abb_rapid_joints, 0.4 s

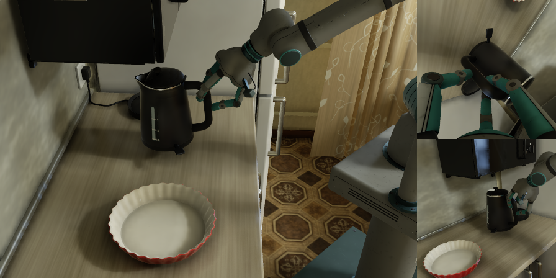R joints -48 -16 26 113 -21 16 26, 489 378 192, 52 42 -74, 57 47 67, 20, tips 0 -45 176, 8 3 179, -5 2 179. Camera -380 1152 864, 60 -55 -58, -67 -74 1
MoveAbsJ [-47.6,-16.3,26.4,113.1,-20.9,15.9,26.2], vmax, fine, tool0;
g_MoveTo 20.0;
Set_thumb [0.0,-45.2,176.2];
Set_index [8.1,3.1,178.7];
Set_middle [-5.2,1.5,179.3];

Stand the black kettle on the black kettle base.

MoveAbsJ [-46.0,-17.0,26.8,113.9,-21.8,12.9,26.2], vmax, fine, tool0;
g_MoveTo 44.2;
Set_thumb [0.0,-17.3,166.2];
Set_index [-30.9,-18.5,139.3];
Set_middle [35.8,-21.1,135.4];
